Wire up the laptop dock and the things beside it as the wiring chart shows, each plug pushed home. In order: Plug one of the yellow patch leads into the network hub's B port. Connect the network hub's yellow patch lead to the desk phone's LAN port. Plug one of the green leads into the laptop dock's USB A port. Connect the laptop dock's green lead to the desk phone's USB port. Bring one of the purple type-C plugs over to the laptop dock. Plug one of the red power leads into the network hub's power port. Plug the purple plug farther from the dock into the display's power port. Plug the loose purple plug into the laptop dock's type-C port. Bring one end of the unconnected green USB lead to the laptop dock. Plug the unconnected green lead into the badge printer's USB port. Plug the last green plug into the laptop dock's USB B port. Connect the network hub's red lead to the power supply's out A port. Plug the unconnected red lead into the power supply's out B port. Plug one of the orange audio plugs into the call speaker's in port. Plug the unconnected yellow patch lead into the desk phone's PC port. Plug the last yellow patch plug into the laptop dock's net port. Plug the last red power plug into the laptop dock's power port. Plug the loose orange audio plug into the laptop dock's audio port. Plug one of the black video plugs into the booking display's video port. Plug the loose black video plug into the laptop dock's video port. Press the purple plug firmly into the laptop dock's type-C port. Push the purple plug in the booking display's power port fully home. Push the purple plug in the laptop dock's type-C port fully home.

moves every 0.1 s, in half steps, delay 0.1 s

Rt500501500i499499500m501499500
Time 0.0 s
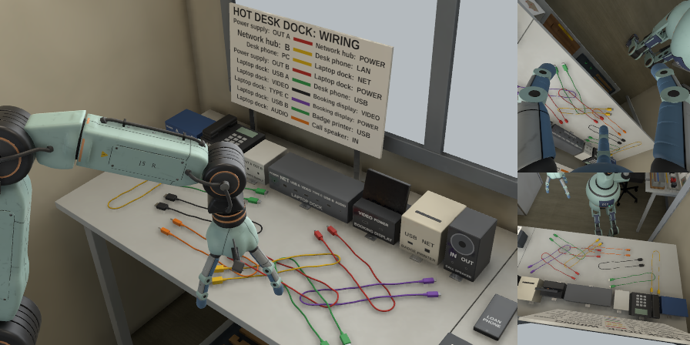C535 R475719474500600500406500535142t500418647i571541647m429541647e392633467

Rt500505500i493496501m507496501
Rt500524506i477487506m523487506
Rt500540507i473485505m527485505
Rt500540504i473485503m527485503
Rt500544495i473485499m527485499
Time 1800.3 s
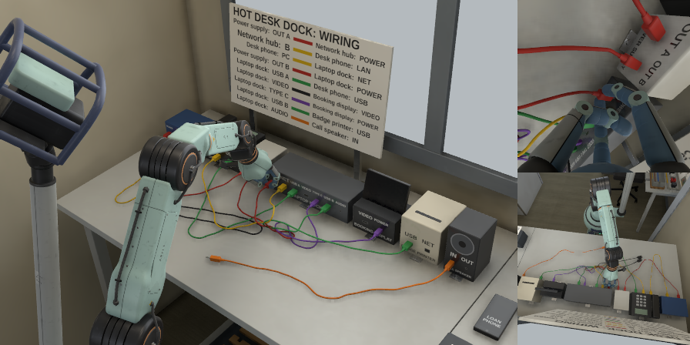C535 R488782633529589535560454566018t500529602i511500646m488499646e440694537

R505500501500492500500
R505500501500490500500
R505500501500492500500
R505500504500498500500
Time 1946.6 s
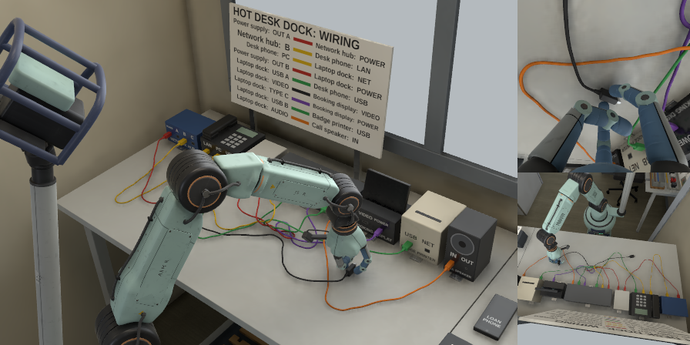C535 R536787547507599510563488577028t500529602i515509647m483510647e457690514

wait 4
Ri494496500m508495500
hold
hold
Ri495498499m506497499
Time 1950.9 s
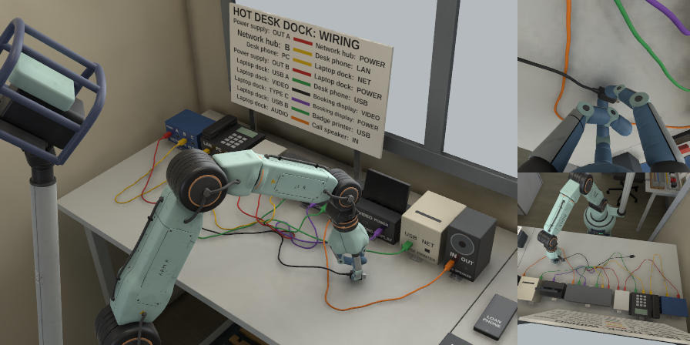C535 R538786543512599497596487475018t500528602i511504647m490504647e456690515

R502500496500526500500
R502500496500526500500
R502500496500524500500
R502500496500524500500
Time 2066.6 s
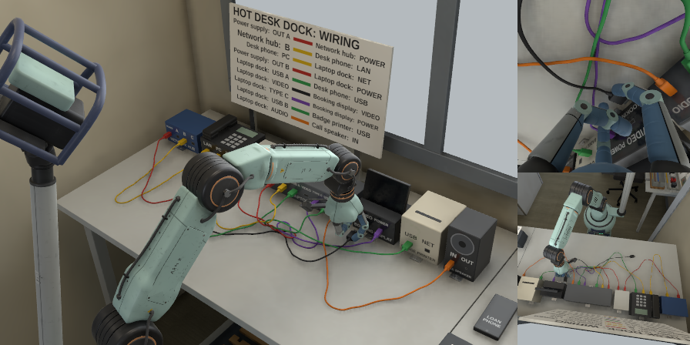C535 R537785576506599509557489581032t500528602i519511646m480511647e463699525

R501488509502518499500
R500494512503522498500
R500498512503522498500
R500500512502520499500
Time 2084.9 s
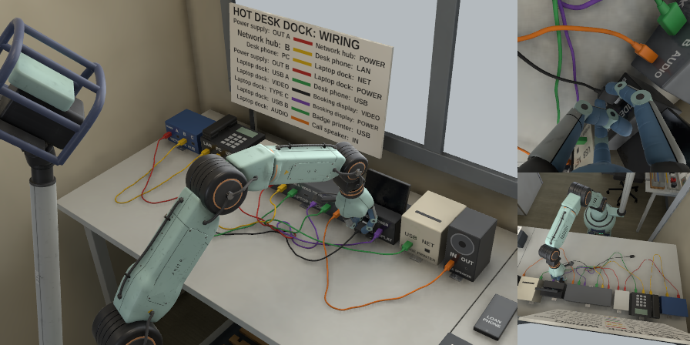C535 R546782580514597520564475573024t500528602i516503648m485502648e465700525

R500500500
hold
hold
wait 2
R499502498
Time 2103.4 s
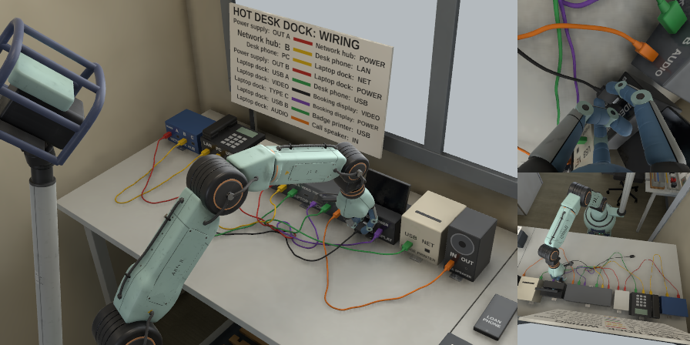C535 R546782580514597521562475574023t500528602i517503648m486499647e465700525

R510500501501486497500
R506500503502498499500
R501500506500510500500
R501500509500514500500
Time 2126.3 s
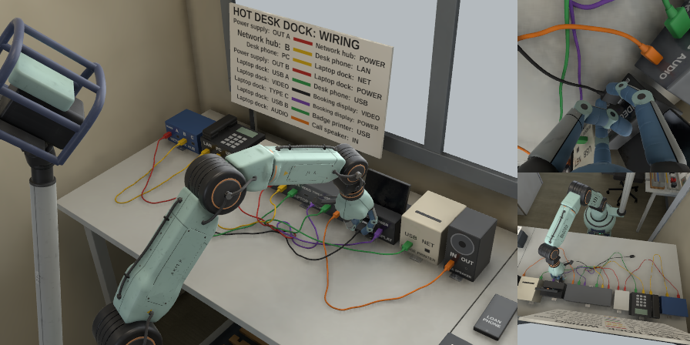C535 R545782579514597521562475575024t500528602i516504648m485503648e464699524

R499502505500510500500
R499500505500512500500
R499500505500510500500
R501500502500502500500
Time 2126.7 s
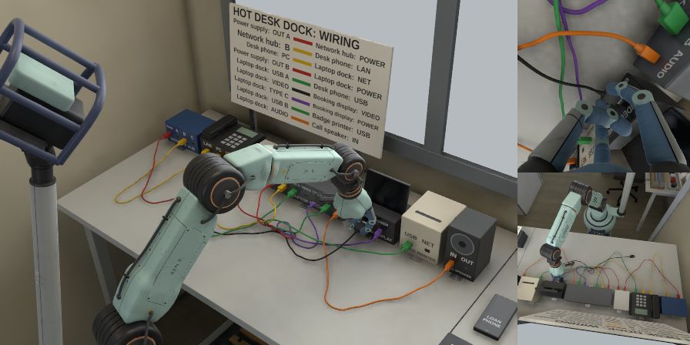C535 R545782580516597519568475569024t500528602i516504648m485503648e463699524

R504500500500492500500
R506500499500486500500
R506502499500486500500
R504502500502490499500
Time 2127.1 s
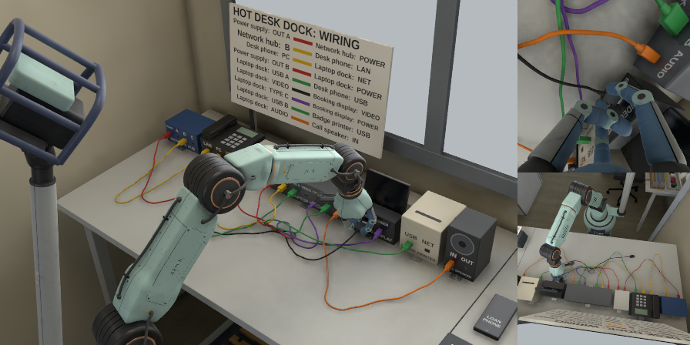C535 R545782579515597519565476572024t500528602i516504648m485503648e464699524

hold
R503500501500500500500
hold
R502502503500504500500
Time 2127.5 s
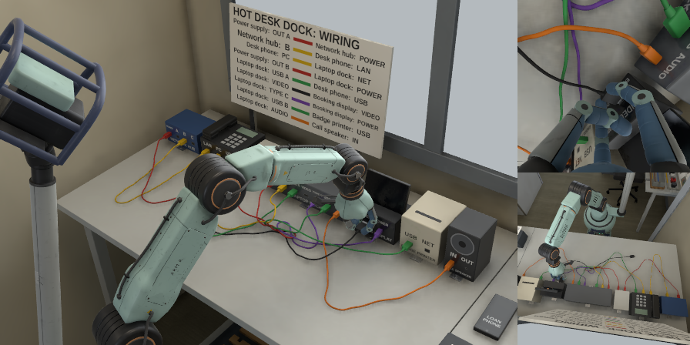C535 R545782579514597520562475575024t500528602i516504648m485503648e464699524

hold
R499500503500502500500
R501500502500502500500
hold
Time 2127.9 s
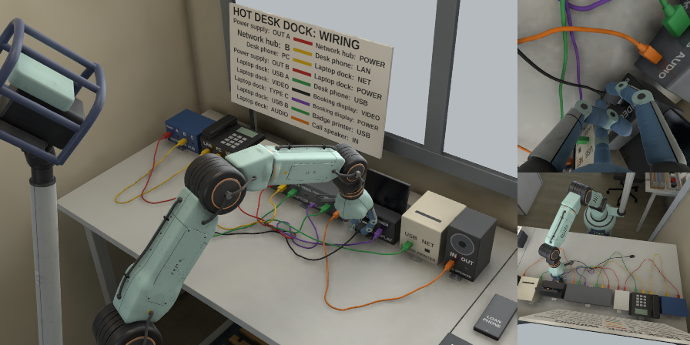C535 R545782579514597520563475573024t500528602i516504648m485503648e464699524

hold
hold
R503502501500494500500
R504502500500488500500
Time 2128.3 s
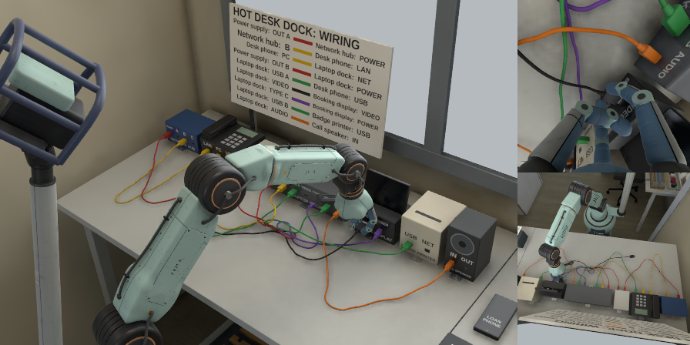C535 R545782579514597520563476573024t500528602i516504648m485503648e464699524

R507502500500486500500
R507500500500488500500
R504500502502498499500
R500502504502510499500i492506498m505508498
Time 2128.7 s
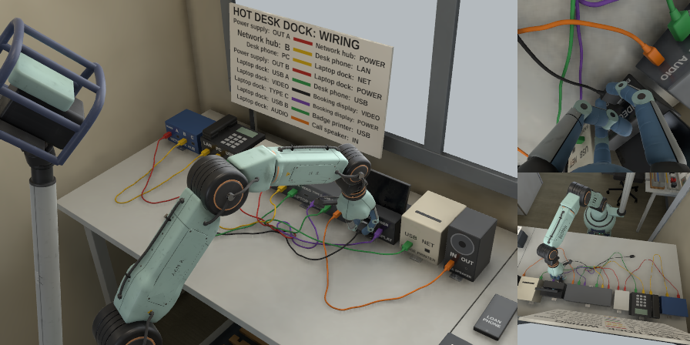C535 R546782579512597521557476579024t500528602i516503647m486503648e465700524

R500502507500514500500i488510497m507511497
R498500508500514500500i484513495m510514495
R498500508500514500500i480511493m514511494
R499500505499514498500i478506491m519504492
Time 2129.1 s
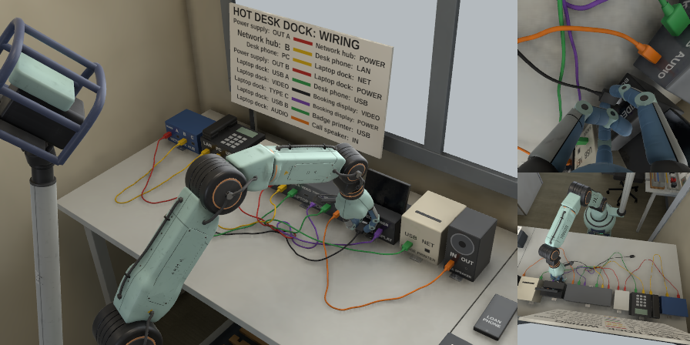C535 R545782580514597520564476573030t500528602i514511648m483514648e464700524

R499500505500514500500i478500490m522496491
R499500505502512499500
R502502503500502500500
R504502500500492500500
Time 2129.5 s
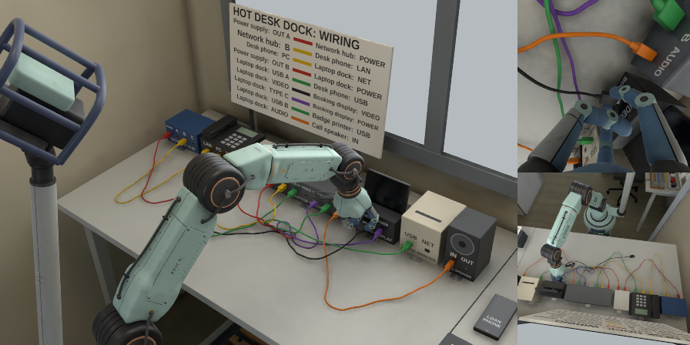C535 R545782580517597519570475567031t500528602i513511647m482517648e463699525

R506502499500486500500
R504500500500486500500
R504500500500486500500
R505502497500486500500
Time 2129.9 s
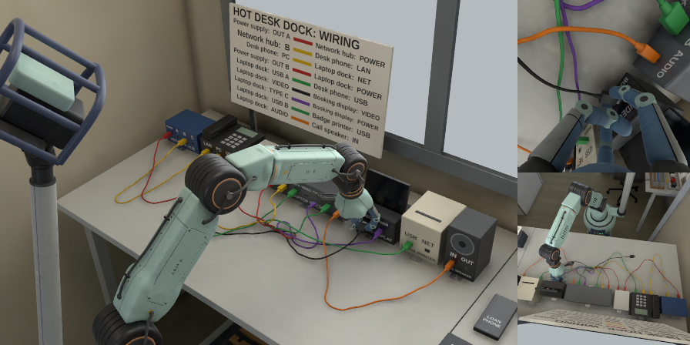C535 R546782580514597520564476573030t500528602i513511647m482516648e464700525

R505502497500486500500
R506500499500488500500
R503500501500498500500
R499502503500508500500
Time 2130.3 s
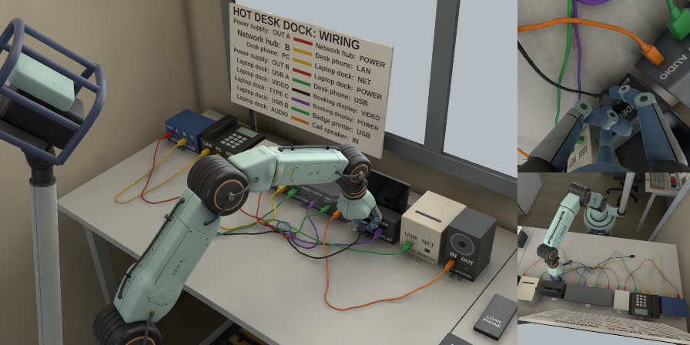C535 R547782579513597521557476579030t500528602i513511647m483517648e465700524

R496502505500514500500
R497500506500514500500
R497500506502514499500
R497500506502514499500
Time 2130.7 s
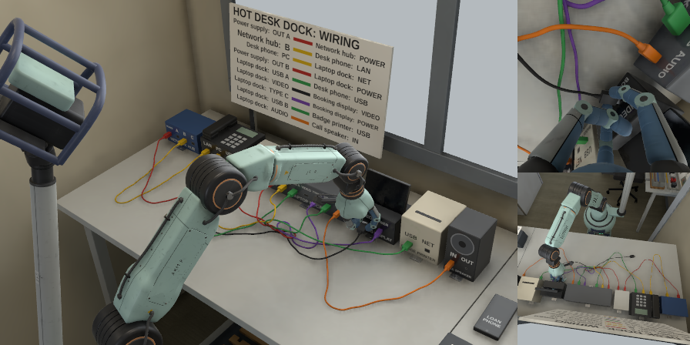C535 R546782580515597520564476573030t500528602i513510647m482517648e465700525

R497500506500514500500i499495500
R499502505500512500500i498492499
R501502502500500500500i495490498
R500500500500488500500i487491494
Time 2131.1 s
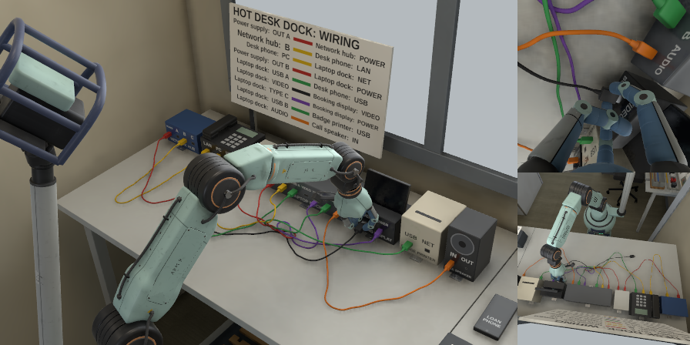C535 R546782580517597519570475567028t500528602i520507649m488513646e464699525

R503500498500484500500i481495492m513498494
R504500495500484500500i485502495m504496498
R502502496500488500500
R502500499500494500500
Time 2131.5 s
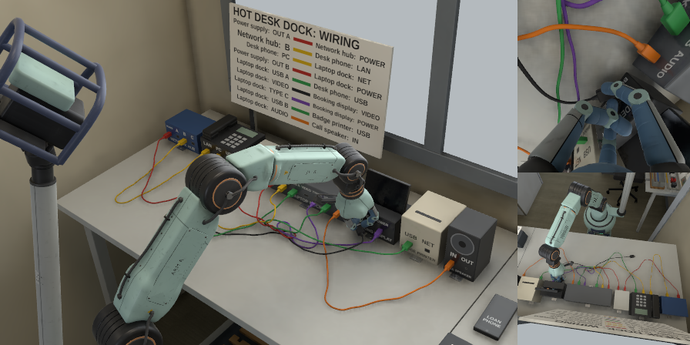C535 R546782580515597520562475574024t500528602i513497645m495518644e464700524

hold
R500500500500504500500
R498500501500506500500
R498500501500506500500
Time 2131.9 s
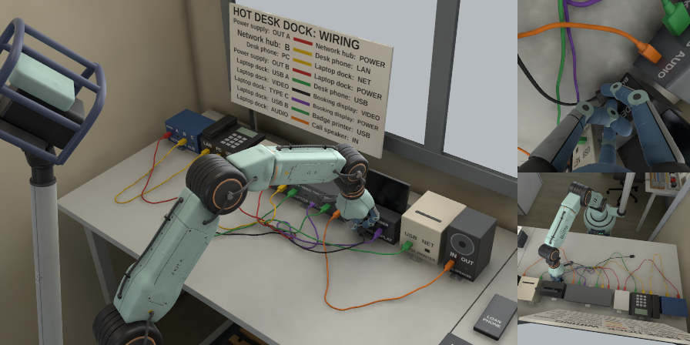C535 R546782580515597520562475574024t500528602i511497645m494518645e465700524

hold
hold
hold
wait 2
R496498493
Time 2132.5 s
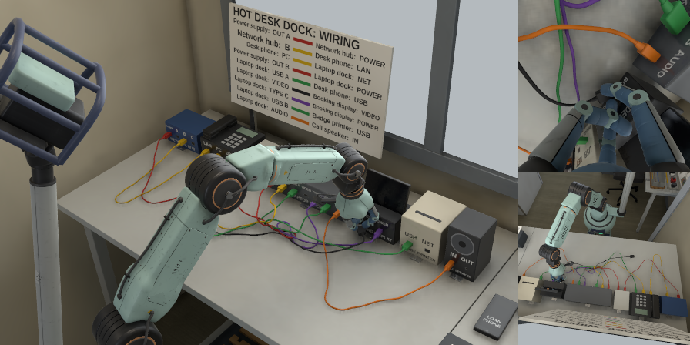C535 R546782580515597520564475573023t500528602i511497645m494518645e464700524

R492498486
R488498484
R487500486
R488502491498500501500
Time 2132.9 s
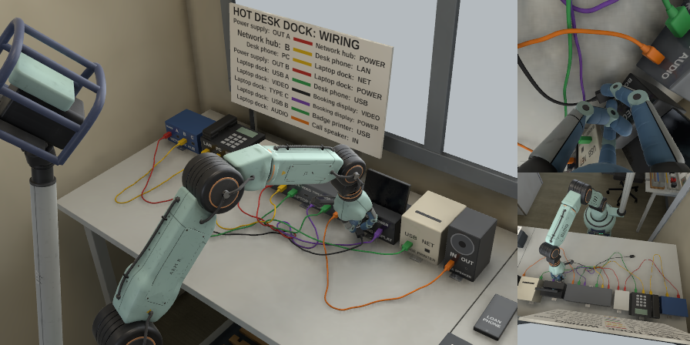C535 R544782577515597520564475573023t500528602i511497645m494518645e463698523

R488506500493500504500
R489510509488500507500
R493514516486498508500
R496518514490498506500
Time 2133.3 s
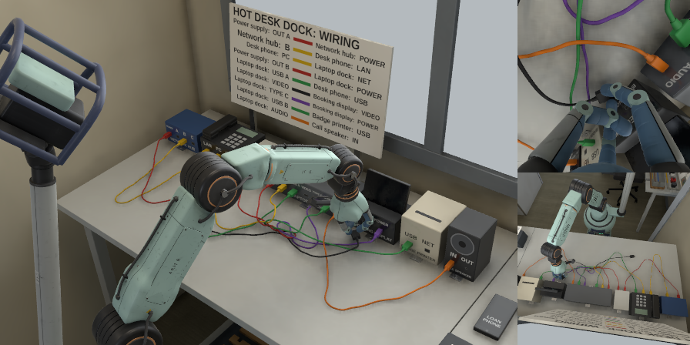C535 R542783577512598516564480574023t500528602i511497645m494518645e463698524

R496518509493500504500
R498514504
R500514500
hold
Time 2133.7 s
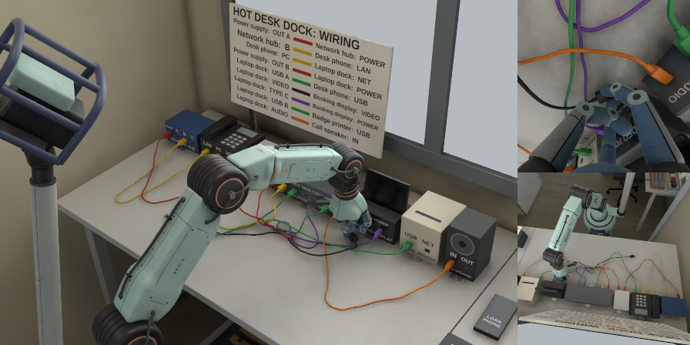C535 R541787579509599510564487575023t500528602i510497644m493519645e465702527

hold
R500504500
hold
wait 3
R500506500
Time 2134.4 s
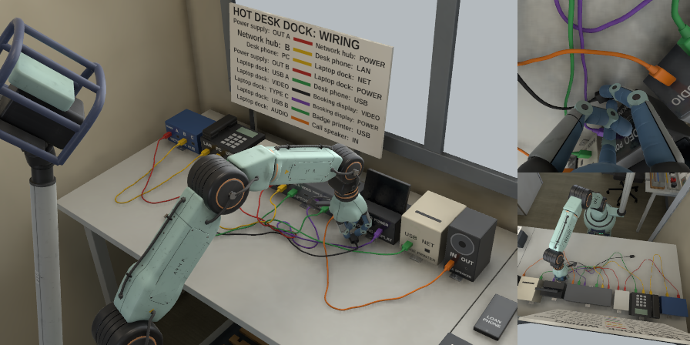C535 R541788579509599510565486575023t500528602i509496644m493519645e465702527

R500508500
R500500500
hold
hold
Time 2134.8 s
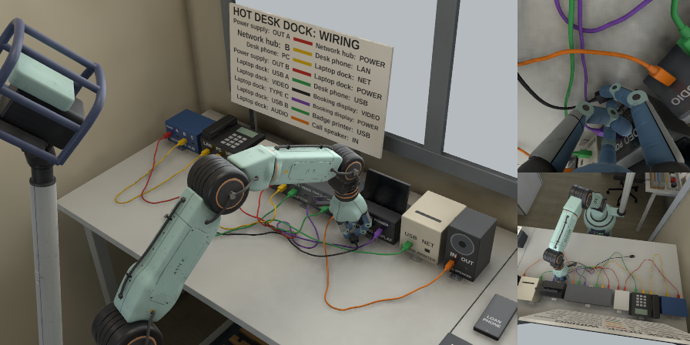C535 R541787579509599510565486575023t500528602i509496644m493519645e465702527

hold
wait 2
Ri507504501m495502499
Ri511506499m487507499
Ri511506499m488506498
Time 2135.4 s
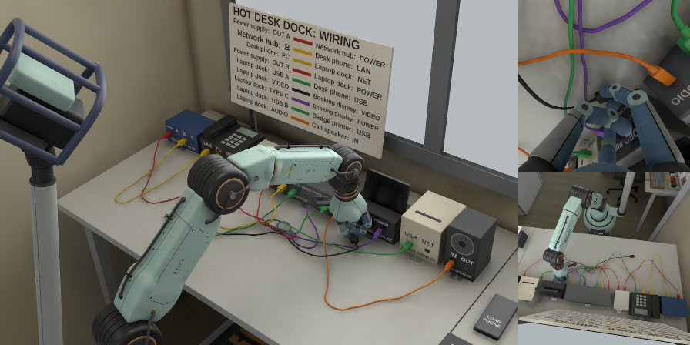C535 R541787579509599510565486575023t500528602i510497644m493519645e465702527

Ri512508500m492504501
Ri506508503m497494502
Ri501507504m499490503
Ri498505502m500490501
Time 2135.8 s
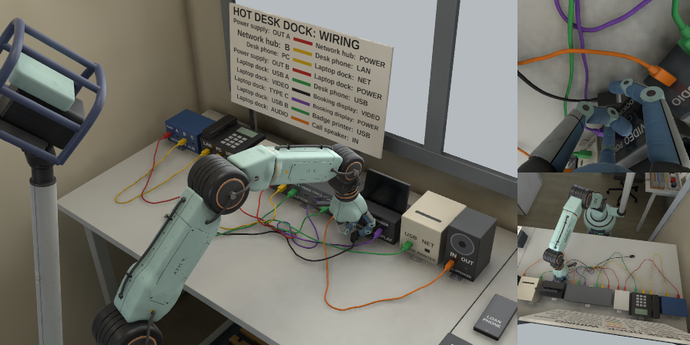C535 R541788579509599510565487575038t500528602i523506644m481523645e465702527

Ri497502501
hold
hold
hold
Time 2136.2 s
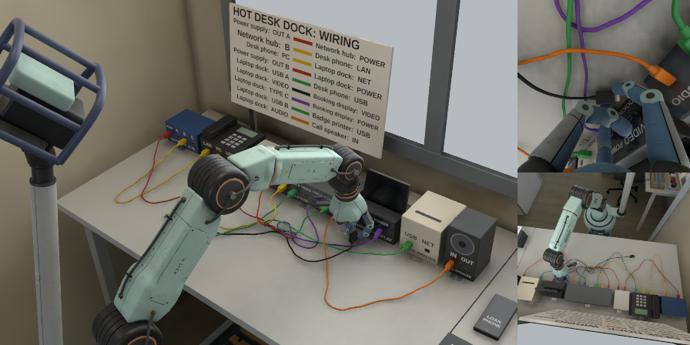C535 R541788579509599510564487575034t500528602i521511647m481514646e465702527

R502492499
R502486499
R500482500m500499501
R497482499i500501500
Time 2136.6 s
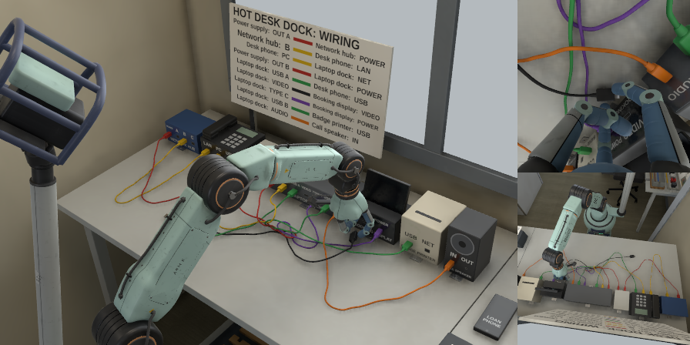C535 R541786579509599510564487575034t500528602i520511647m481513646e465702527

R496486498500492500500m500498500
R494492494500486500500
R492496493500482500500
R491500492500480500500
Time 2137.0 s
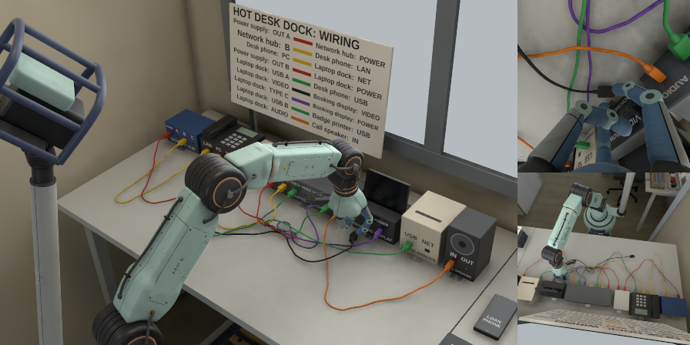C535 R540783578508599511559486580033t500528602i520511647m481511647e464700526

R491504492500482500500
R492504493502484499500
hold
R497500499
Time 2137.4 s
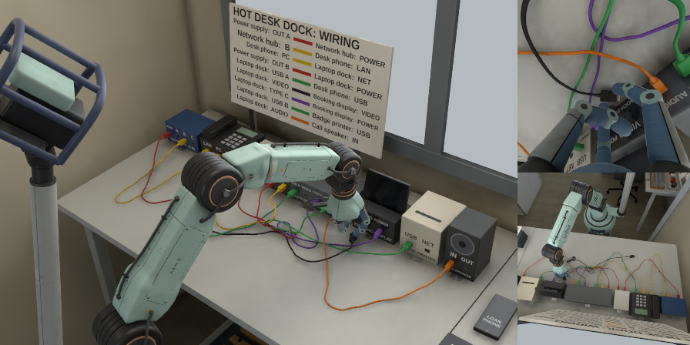C535 R538784577507599513548485587033t500528602i520511647m481511646e463698525

hold
hold
hold
hold
R503500494498490501500
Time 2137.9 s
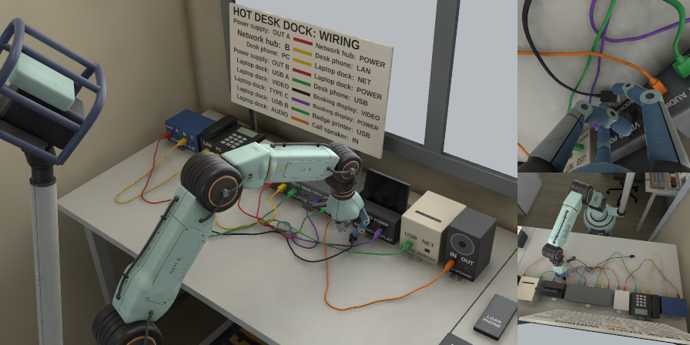C535 R538783577507599513548485587033t500528602i520511647m481511646e462698525

R509500488498478501500
R512500484498472501500
R511500482498468501500
R509502483497470502500
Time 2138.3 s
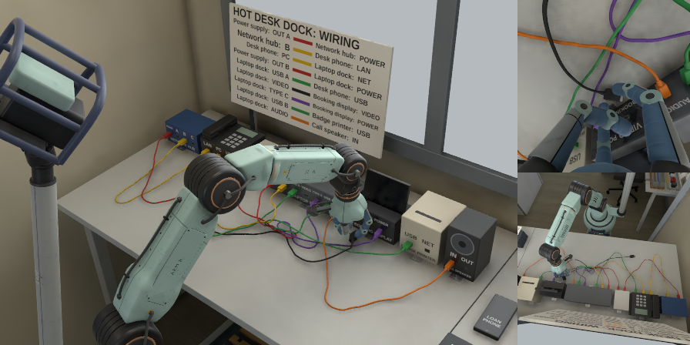C535 R539783574505599512533487594033t500528602i520511647m481511646e464699524

R508500486497476502500
R505500493
R501500497500496500500
R500500500
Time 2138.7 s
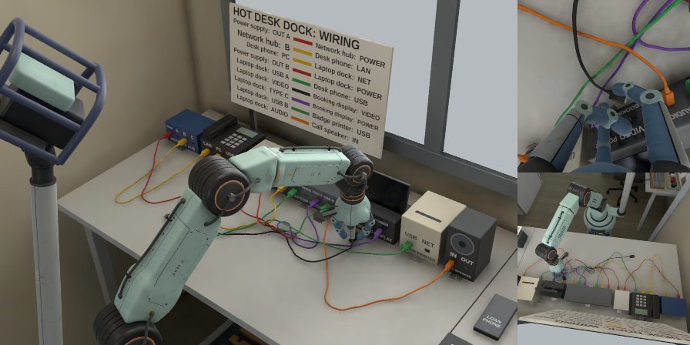C535 R541784572502599511519488597033t500528602i520511647m481511646e466700524

hold
Ri492495500m508495500
hold
Ri493496500
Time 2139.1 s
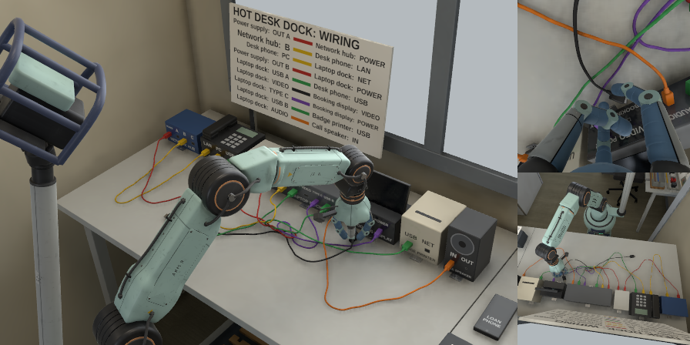C535 R541783572502599512519488598028t500528602i517509647m484509647e466700524

hold
Rm501500500
hold
hold
hold
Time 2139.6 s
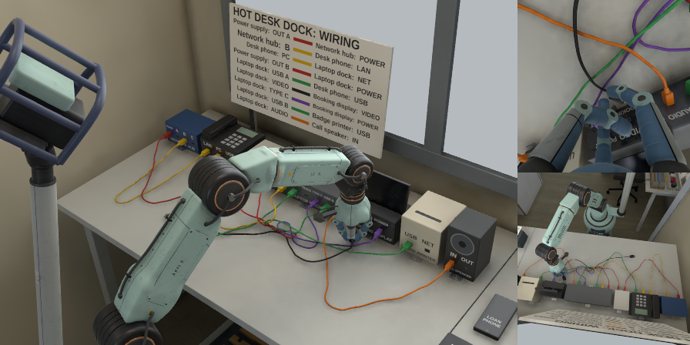C535 R541783572502599512519488598021t500528602i512507647m488507647e466700524

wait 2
R500502500
R500506500502500499500
R501510502
R500510500
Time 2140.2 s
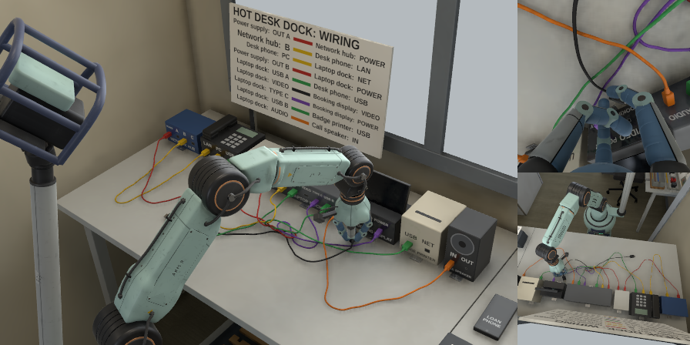C535 R541784572502599512519488597021t500528602i512507647m488507647e466700524

R500510500
R500508500
R500510500
R500510500
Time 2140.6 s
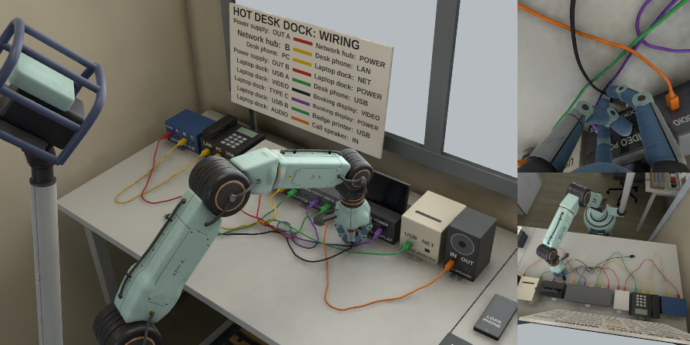C535 R541786572502599512519488597021t500528602i512507647m488507647e466701524

R500510500
R500510500
R500510500
R500510500
